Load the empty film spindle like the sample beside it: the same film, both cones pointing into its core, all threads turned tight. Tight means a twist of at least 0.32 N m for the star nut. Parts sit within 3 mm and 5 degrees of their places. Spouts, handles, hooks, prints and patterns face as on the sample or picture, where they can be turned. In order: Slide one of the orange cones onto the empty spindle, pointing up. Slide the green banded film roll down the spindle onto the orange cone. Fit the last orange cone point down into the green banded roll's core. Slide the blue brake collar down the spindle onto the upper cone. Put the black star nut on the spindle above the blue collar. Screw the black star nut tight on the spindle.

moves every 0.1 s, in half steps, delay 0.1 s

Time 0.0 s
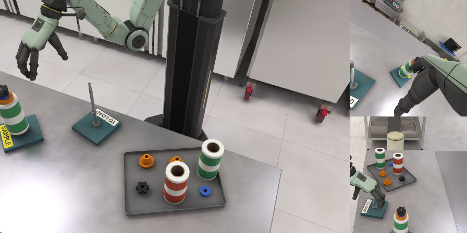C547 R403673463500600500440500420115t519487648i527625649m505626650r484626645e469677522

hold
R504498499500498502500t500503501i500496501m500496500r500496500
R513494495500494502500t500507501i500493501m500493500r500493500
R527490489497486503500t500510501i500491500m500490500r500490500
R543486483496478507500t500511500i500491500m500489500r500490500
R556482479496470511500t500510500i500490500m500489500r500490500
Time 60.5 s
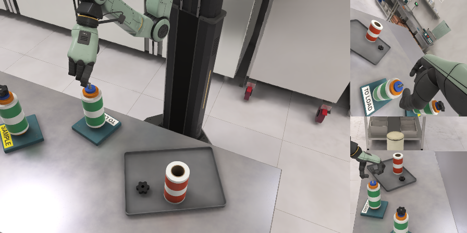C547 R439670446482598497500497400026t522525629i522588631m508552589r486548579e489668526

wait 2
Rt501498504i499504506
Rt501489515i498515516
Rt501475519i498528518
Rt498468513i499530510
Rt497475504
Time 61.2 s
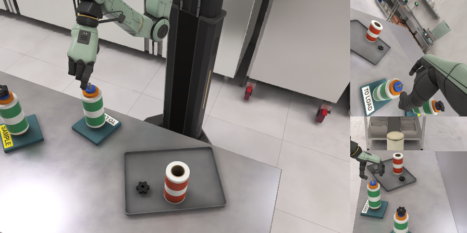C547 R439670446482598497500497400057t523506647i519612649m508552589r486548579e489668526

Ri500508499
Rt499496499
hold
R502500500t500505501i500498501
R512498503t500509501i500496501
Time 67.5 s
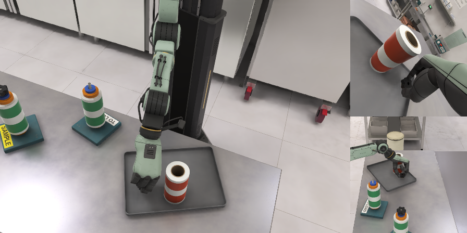C547 R489717381474596497509499400014t519533648i521580649m508552578r487549570e502660498

R500494500
Rm500502498r499501498
hold
Rr500502499
R497496503
R492490510
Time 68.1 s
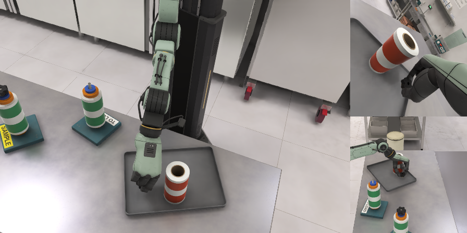C547 R488716381474596497509499400015t519533648i521580649m508554576r487552567e502660499

R481478522
R470466536
R461454549
R452446559
R452442563502498498500
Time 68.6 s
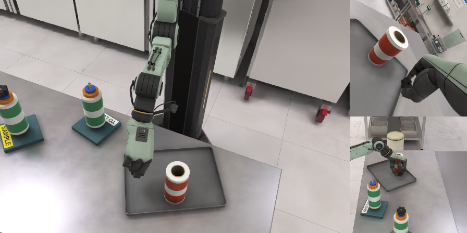C547 R480706392474596496509499400015t519533648i521580649m508554576r487552567e500664508

R451440565
R449440565
R449442565500500500500
R451442565500498500500
R451440567
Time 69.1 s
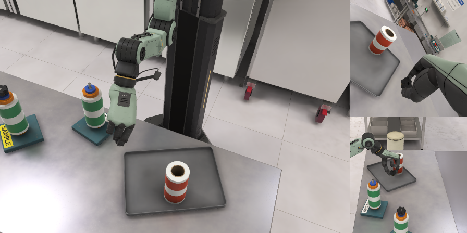C547 R466689410475597495511498401015t519533648i521580649m508554576r487552567e497667518

R451440567
R451442565502500500500
R451442567
R451442567502500500500
R450446569
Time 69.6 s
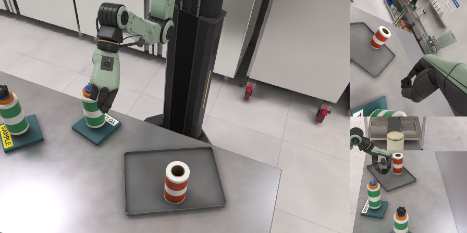C547 R453673428474597495511498401015t519533648i521580649m508554576r487552567e493668522

R450452569502498500500t504524493
R453466566
R461482557
R470496545
R480502528
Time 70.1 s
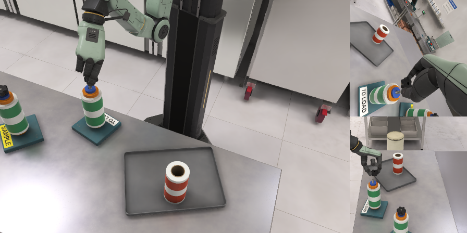C547 R442665445474596495513498401015t521533648i521580649m508554576r487552567e489668525

R488504516
hold
hold
hold
hold
hold
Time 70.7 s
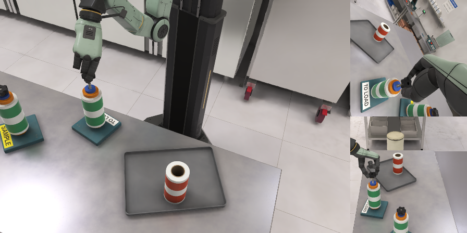C547 R441666447474597495512499401015t521533648i521580649m508554576r487552567e489668526

R500506498
R500512498500500502500
R500516500
R500514500
R500512500
R500512500
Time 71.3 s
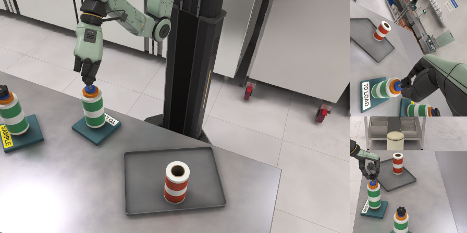C547 R441669446473596495512499401015t521533648i521580649m508554576r487552567e491668528

hold
hold
hold
R500506500
R500512500
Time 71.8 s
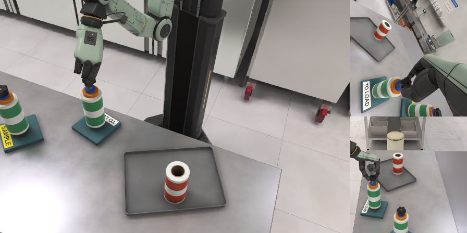C547 R440671446473596495512499401015t520533648i521580649m508554576r487552567e492669529

R502514500
R502514500498502500500
R500508498498516500500
R502502498500530500500
R503502497500538500500
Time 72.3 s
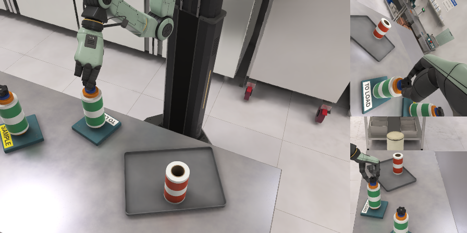C547 R440673447473596497504498400015t520533648i521580649m508554576r487552567e494669531

R503502497500538500500
R503500497500538500500
R503500497500538500500
R503500497500538500500
R503500497500538500500
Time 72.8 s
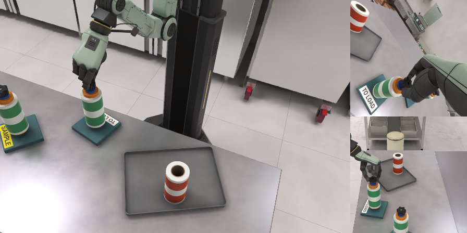C547 R440673446474596506469498405015t519533648i521580649m508554576r487552567e497669531

R501500496500538500500
R501500496500538500500
R501500496502538500500
R501500494502538500500
R501500496500538500500
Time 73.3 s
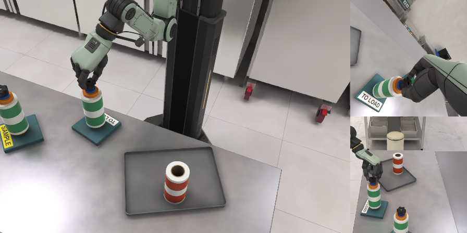C547 R440673446478596516437498422015t520533648i521580649m508554576r487552567e497669526

R501500496500536500500
R503500497500522500500
hold
hold
R502500498500498500500t503518495i502483495
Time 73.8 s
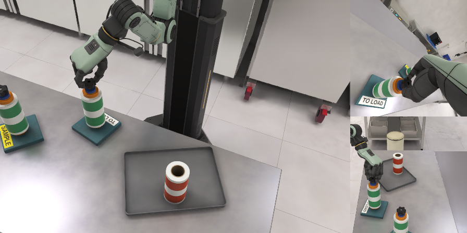C547 R441673446482596519423498437015t519533648i521580650m508554576r487552567e497668522

R503500497500496500500t501506499i501494499
R503500497500498500500t500499500i501500500
R500500498498502500500i501500500
R500498500491502496500t500499500i500501500
R500498502481500494500
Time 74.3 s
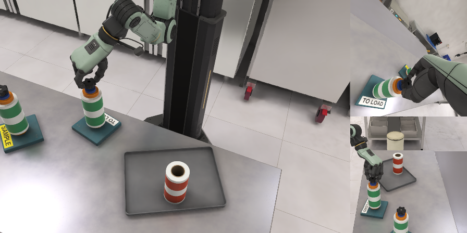C547 R441673446483597516423497437019t518530648i521583650m508554576r487552567e497668524

R499498504475498493500t501498500i500502500
R497498505475498495500t501493500i499507500m500499504r500499503
R497498505475498495500t502491500i499509500m500498508r500498506
R499500504477498493500t501493500i499506500m500498509r500499506
R507504508485500495500t500498500i500501500m500500508r500499507
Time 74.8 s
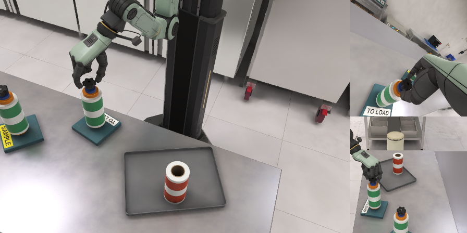C547 R441673446489599494423487437031t520522649i520591650m508552583r487550572e500670534

R511506515m500500506r500499506
R506506522r500498505
R494502527m500500502r500499503
R495502532
R501502533i500497500
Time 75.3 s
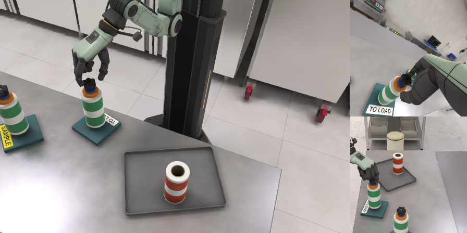C547 R441674452489599491423486438031t519522649i520593650m508552589r487548579e503671541

R514500532i500496500
R523500527
R531500517i500495499
R536500506
R538500494i501496499
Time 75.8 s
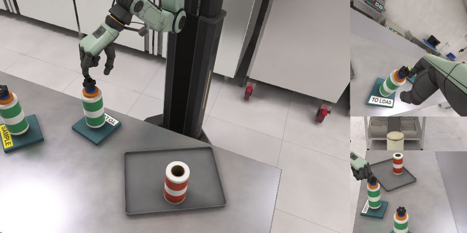C547 R447674458489599491423486438030t519522649i519590650m508552589r487548580e507670548

R534500483
R526502473i500499500
R519502467i500500501
R508500465i500501501
R497500465i500502501
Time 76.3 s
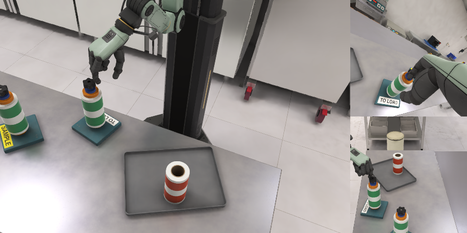C547 R453674451489599491423486438028t519522649i520586650m508552589r487548580e505671545

R486500468i500503501
R477500473i500504500
R469500483
R464500494i499504500
R466500505
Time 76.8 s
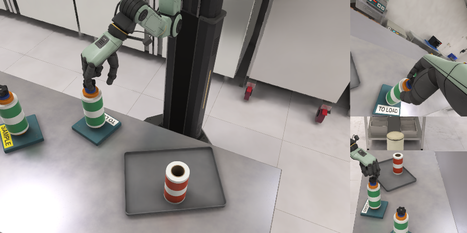C547 R447674445490599491423487437030t519522649i520589650m508552589r487548580e502670538

R470500514500500502500
R475500521
R480500524
R490500528
R497500532i500498499
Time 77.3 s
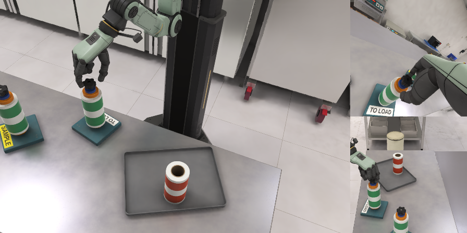C547 R441674451489599491423486437032t519522649i519593650m508552589r487548580e503670540

R507500534
R516500532i500496499
R526500524i500496500
R534500513i500495500
R536500502
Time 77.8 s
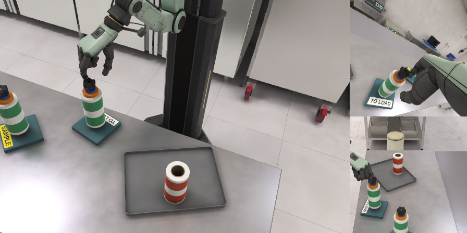C547 R446674458489599491423486438031t519522649i519591650m508552589r487548580e507670548

R537500492i501496500
R531502478
R525502471
R515502466i500501500
R506500464
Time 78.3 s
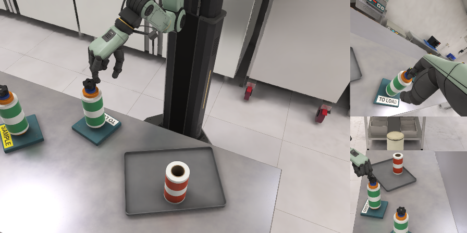C547 R453675453489599491423485438028t519522649i520586650m508552589r487548580e506671546

R491500465i500503501
R482500468i500504501
R474500476
R468500487i499503500
R465500499i499503500
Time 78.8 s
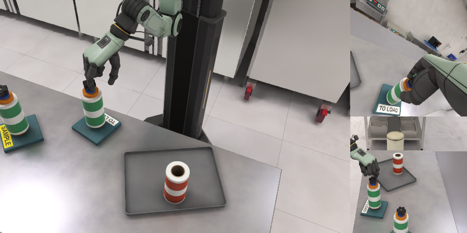C547 R448675445489599491423486437029t519522649i520589650m508552589r487548580e503670538

R468500507
R470500516
R476500524
R483500529i499499499
R491500531
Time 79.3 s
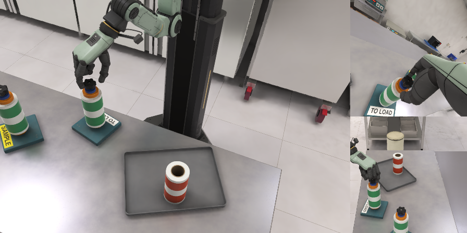C547 R441675450489599491423486437031t519522649i519593650m508552589r487548580e503670540

R501500533
R511500533i500497500
R520500529i500496500
R528500520i501495500
R533500509
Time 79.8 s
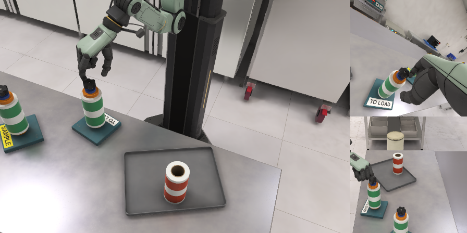C547 R444675458489599491423485438031t519522649i519592650m508552589r487548580e507670547

R537500498i501495500
R536500485
R532502476
R521502470
R512500466i500501500
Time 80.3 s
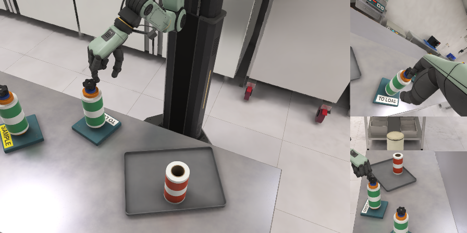C547 R453675454488599491423485438028t519522649i520586650m508552589r487548580e507670548

R500500463i500502500
R489502465i500503500
R480500471i500504500
R472500480i499505500
R467500491i499505500
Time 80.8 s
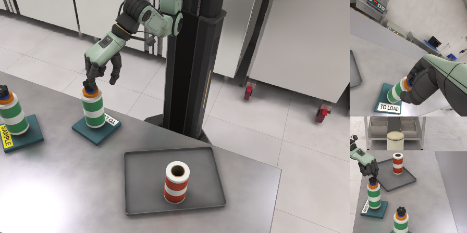C547 R450675445489599491423486437029t519522649i520588650m508552589r487548580e503670539

R465500501
R469500512i499503500
R472500516
R478500508i499501501
R484500497i500499501
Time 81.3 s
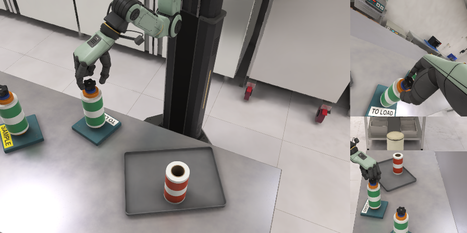C547 R442675447489599491423486437031t519522649i519593650m508552589r487548580e502670538

R493500494i500498500
Ri500497500
R500498498
Ri500499500
hold
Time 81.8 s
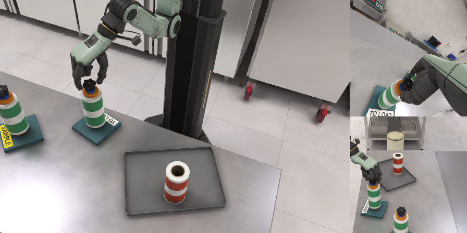C547 R441675446489599491423486438030t519522649i519591650m508552589r487548580e501670537

hold
R513500499
R522500501
R510500510
R489500520
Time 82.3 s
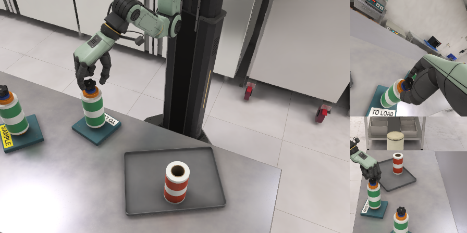C547 R443675447489599491423486437031t519522649i519591650m508552589r487548580e502670538

R484502527
R489500530i500497499
R499500535
R509500533
R521500527i500497500
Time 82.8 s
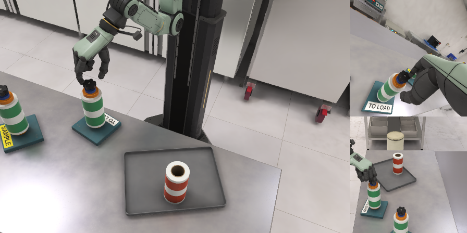C547 R441675455489599491423486438031t519522649i519592650m508552589r487548580e505671544

R528500520
R532500511i501496500
R535500499
R535500487
R531502478
